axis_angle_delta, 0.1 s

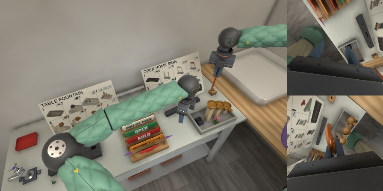R 654 -342 316, -1 1 -100, -82 -57 0, 9. L 584 -72 236, 0 -1 -100, 61 -79 1, 67. Camera 251 278 924, 60 -27 -75, -49 -87 -8

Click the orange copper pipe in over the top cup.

right position: -2.3 4.1 1.1; rotation: 0.01 0.00 -1.00 10.1; gripper: 0.0
left position: 0.0 5.5 0.4; rotation: 0.92 0.39 0.06 0.4
